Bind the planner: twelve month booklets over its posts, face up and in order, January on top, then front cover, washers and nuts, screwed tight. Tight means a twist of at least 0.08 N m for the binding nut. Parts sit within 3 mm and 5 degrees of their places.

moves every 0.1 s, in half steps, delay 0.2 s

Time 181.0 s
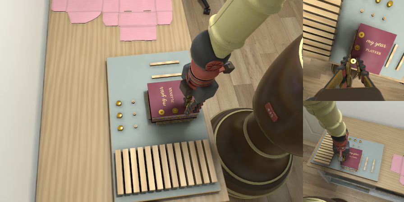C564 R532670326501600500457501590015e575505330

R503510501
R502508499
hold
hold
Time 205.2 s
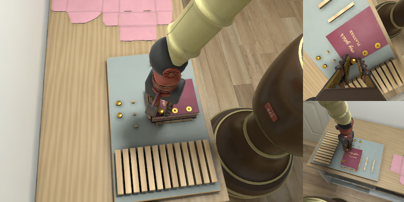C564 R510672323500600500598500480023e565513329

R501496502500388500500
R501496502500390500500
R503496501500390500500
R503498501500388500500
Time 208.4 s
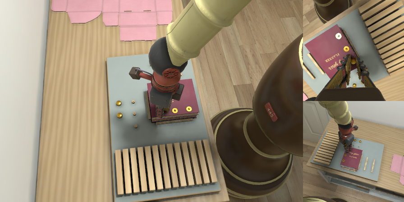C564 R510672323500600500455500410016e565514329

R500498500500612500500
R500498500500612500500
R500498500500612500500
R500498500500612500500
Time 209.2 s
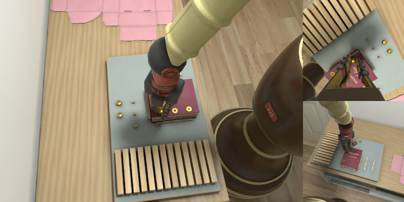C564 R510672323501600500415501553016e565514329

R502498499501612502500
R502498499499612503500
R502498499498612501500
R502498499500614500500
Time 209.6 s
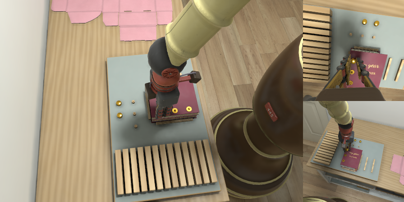C564 R510672323501600501493500600016e565514329

R502498499500612500500
R502496499498612501500
R502496499498612501500
R502496499500612500500
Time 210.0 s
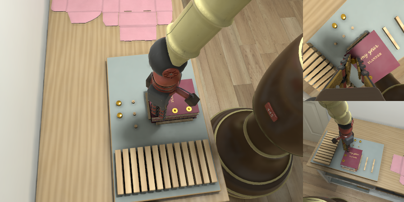C564 R510672323501600500569499572016e565514329

R502498499500612500500
R502496499500610500500
R502496499500610500500
R501498497500612500500
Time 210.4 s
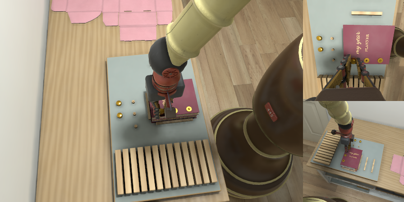C564 R510672323501600500600499496016e565514329

R501498497500612500510
R501496497500612500507
R502496499500604500500
R502496499500564500500
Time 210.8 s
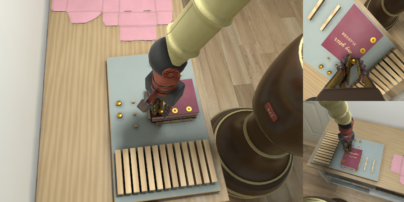C564 R510672323501600500564499423016e565514329

R502498499500522500500
hold
hold
hold
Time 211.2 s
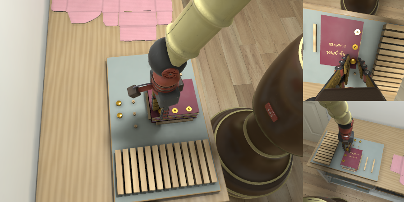C564 R510672323501600500530500405023e565514328

hold
R503496501500454500500
R503496501500408500500
R503496501498390501500
R503496501498388501500
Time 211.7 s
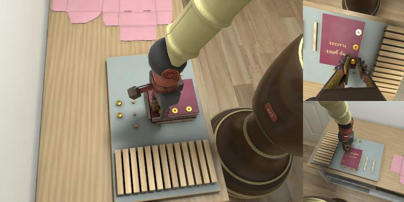C564 R510672323501600500551500414023e565514328

R501498502501388502500
R501498502501390502500
R503496501500390500500
R503496501500388500500
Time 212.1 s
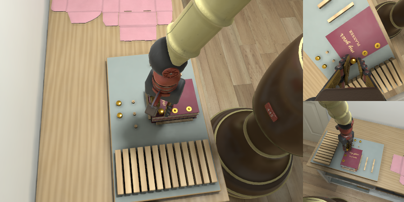C564 R510672323500600500598500480023e565514329

R501498502500388500500
R501498502500390500500
R501496502500390500500
R503496501500388500500
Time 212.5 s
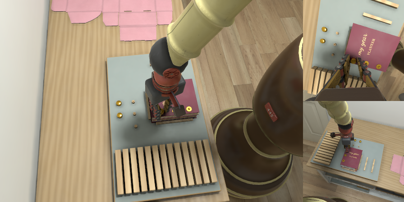C564 R510672323500600500580500559023e565514329

R502498499500388500500
R502498499500390500500
R500496500500390500500
R501496502500388500500
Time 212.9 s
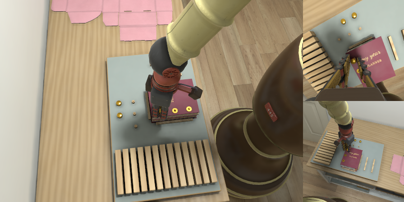C564 R510672323501600500510500600023e565514329

R501496502500388500500
R503498501500388500500
R502498499500390500500
R502498499500390500500
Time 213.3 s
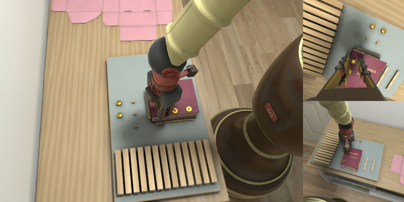C564 R510672323501600500433501574023e565514329

R502496499499388503500
R503496501498388501500
R503496501500390500500
R500498500501390502500
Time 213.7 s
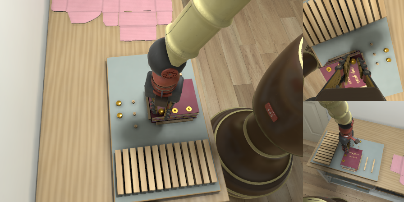C564 R510672323501600500400501500023e565514329

R502498499501388502500
R503496501500388500485
R503496501500388500500
R503498501500396500500
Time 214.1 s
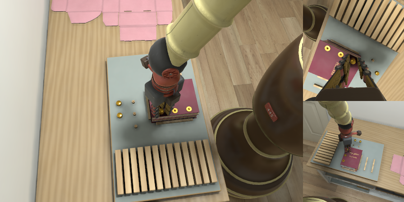C564 R510672323500600500426500433023e565514329

R502498499500436500500
R502496499500478500500
hold
hold
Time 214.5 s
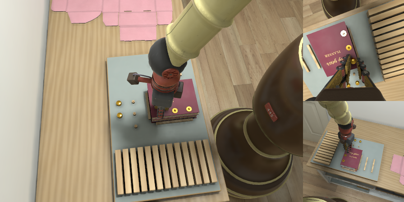C564 R510672323501600500487500401016e565514328

hold
hold
R500496500498544501500
R500496500498590501500
R500496500500608500500
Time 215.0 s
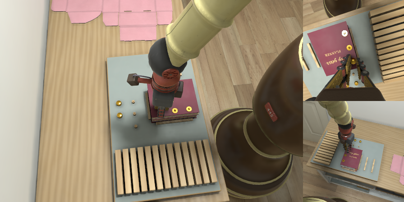C564 R510673323501600500483500401016e565514329

R500496500500608500500
R500496500500608500500
R500496500500608500500
R500496500500608500500
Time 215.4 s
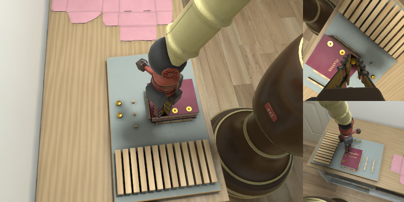C564 R510673323501600500418500442016e565514329

R500496500500608500500
R502496499500608500500
R502496499500608500500
R502496499500608500500
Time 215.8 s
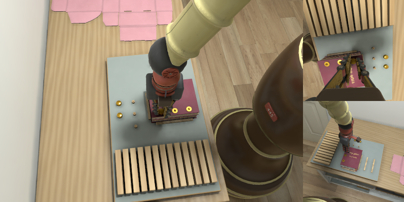C564 R510673323501600500402501519016e565514329

R502496499500608500500
R502496499500608500500
R502496499498608501500
R502496499498608501500
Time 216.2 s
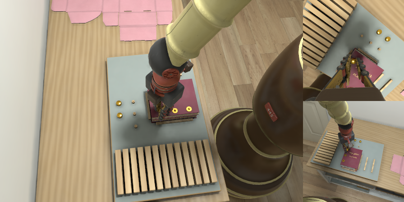C564 R510673323501600500446500584016e565514329

R502496499500608500500
R502496499500608500500
R502496499498608501500
R502496499498608501500
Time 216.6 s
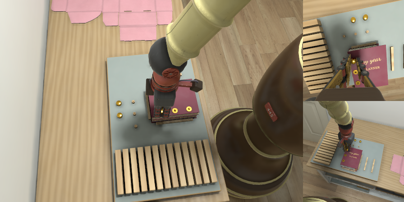C564 R510673323501600500523499597016e565514329

R502496499500606500500
R502496499500606500500
R502496499500608500500
R502496499500608500500
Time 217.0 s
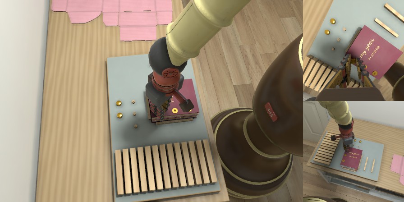C564 R510673323501600500586499551016e565514329

R502496499500606500500
R502496499500606500500
R502496499500600500500
R502496499501564502500
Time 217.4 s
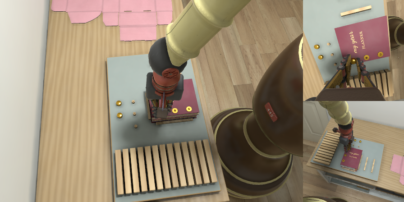C564 R510673323501600500599499483016e565514329

R502496499501524502500
hold
hold
R502496499500518500500
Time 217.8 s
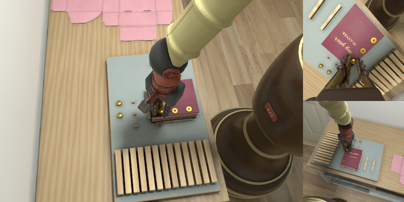C564 R510673323500600500579500439016e565514328

R502496499500532500500
R502496499500524500500
hold
hold
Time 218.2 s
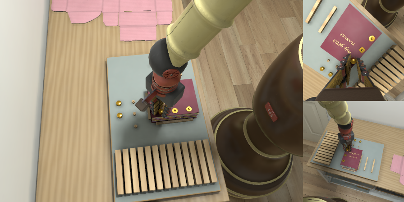C564 R510673323501600500570500429016e565514328

R503496501498500501510
hold
hold
hold
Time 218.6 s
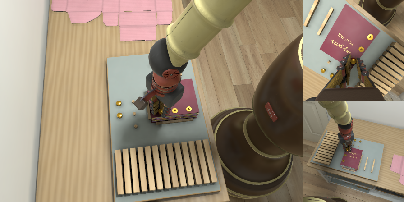C564 R510673323500600500569500428016e565514329

hold
hold
hold
R502492499500494500500
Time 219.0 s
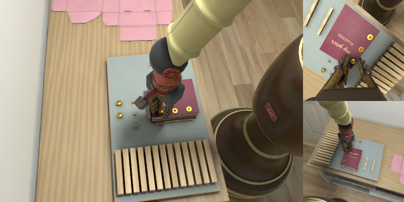C564 R510672323500600500569500428026e565514329

R502484499500486500500
R501472502500476500500
R499468503500468500500
R484476502500462500500
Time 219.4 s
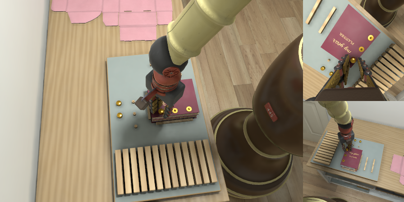C564 R510670323500600500576500435026e567512329

R466488501500462500500
R454496504500462500500
R452498505500462500500
R452496505500462500500
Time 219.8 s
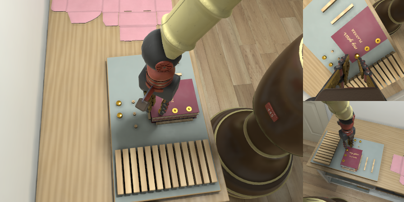C564 R503667323500600500591499459026e565513329

R454494504500462500500
R454496504500462500500
R451496503501462502500
R451498503499462503500
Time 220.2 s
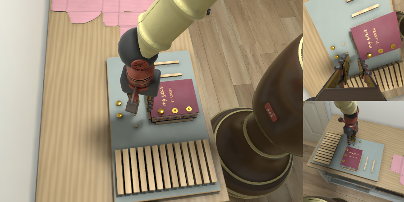C564 R492667324501600500599499487026e560517330

R453496502499462503500
R454496504501462502500
R456500503500462500500
R464512502500462500500
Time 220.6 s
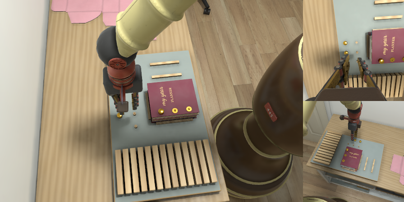C564 R482667325501600500599499516026e555521330

R475528502501462502500
R490544502499462503500
R500550500499466503500
R504542500501474502500
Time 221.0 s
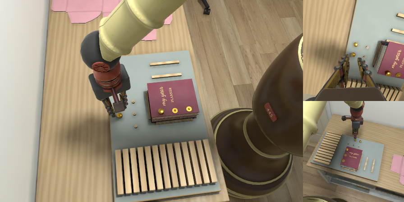C564 R475673325501600500590499544026e550529330

R503528501501480502500
R502512499
hold
R502494499500500500500
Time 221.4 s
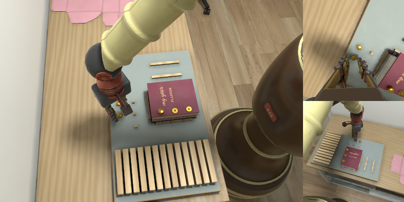C564 R476681325501600500582499557026e547533330

hold
hold
R501508502
R502520504
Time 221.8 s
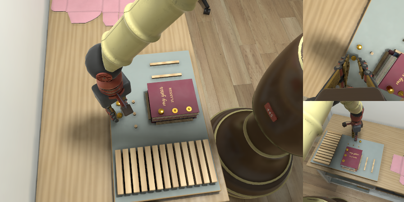C564 R476680325501600500582499557026e547533330

R502524504
R503520503
R503510501
hold
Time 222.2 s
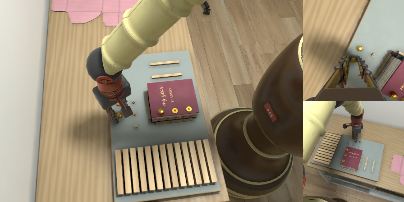C564 R475685326501600500582499557026e545537330

hold
R502496499500500500484
hold
hold
hold
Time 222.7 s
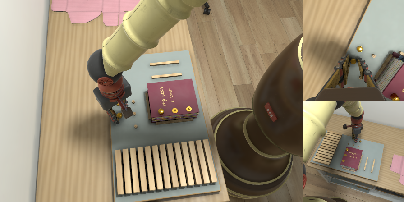C564 R476686326501600500582499557026e545537330

hold
hold
hold
hold
R503494501
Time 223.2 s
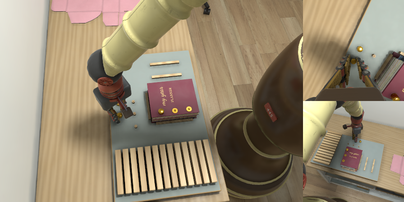C564 R476686326501600500582499557017e545537330

R503476501500500500493
R503456501500496500500
R502444499501484502500
R502444499500472500500
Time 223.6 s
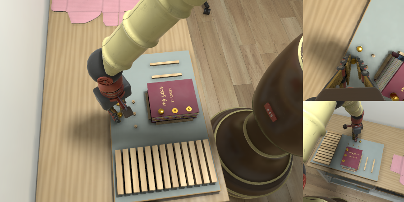C564 R476683326501600500582499557016e547534330

R502446499500466500500
R504450500499464498500
R511458500500464500500
R522468500500464500500
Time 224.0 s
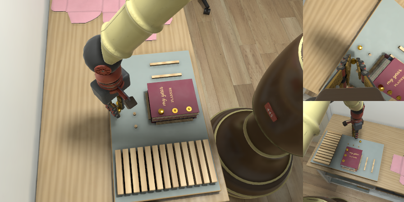C564 R476672326500600500568500573016e551527331

R538482497500464500500
R549492497500464500500
R552498496500464500500
R552498496499464498500
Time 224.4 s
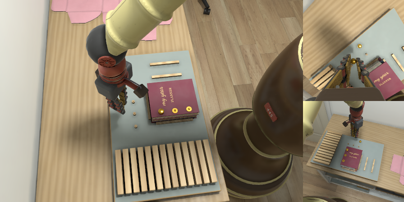C564 R481667326500600500546500589016e556521331

R551498498501464497500
R551498498502464499500
R553500497500464500500
R553498497500464500500
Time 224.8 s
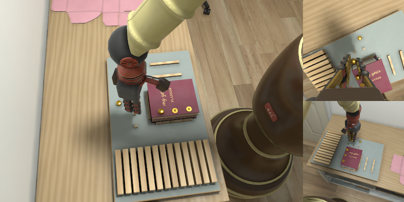C564 R492667325501600500520500598016e561516330

R552496496499464498500
R553498497499466498500
R551500498500466500500
R551500498500464500500
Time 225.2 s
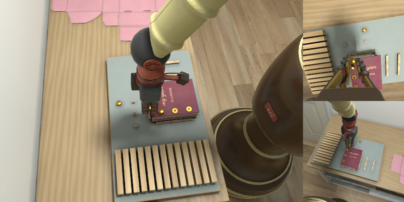C564 R503667324501600500493500600016e566512330

R551498498499464498500
R547496498500468500500
R539498499500476500500
R526500500500484500500
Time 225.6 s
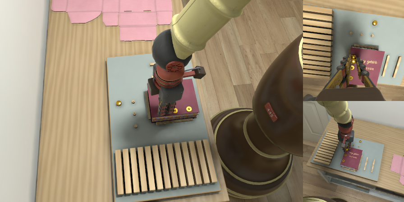C564 R514668324501600500467501594016e571509329

R511498500499492498500
R504498500499496498500
hold
R503496501
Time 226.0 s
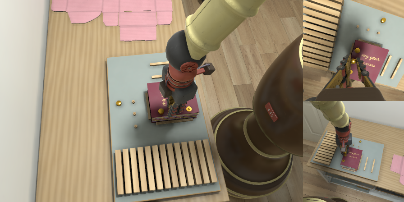C564 R518668323501600500457501590016e572508329

hold
R508498503501500502500
R514504507
R514508507
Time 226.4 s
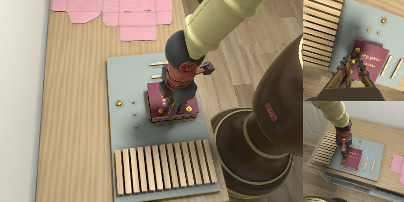C564 R519668323501600499457501590016e572508329

R509508505
R505510502
R503510501
hold
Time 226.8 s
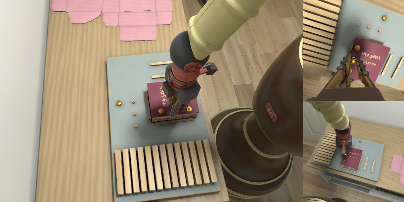C564 R521670324500600500457500590016e572509330

hold
R503498501500546500500
R503498501500592500500
R503498501500610500500
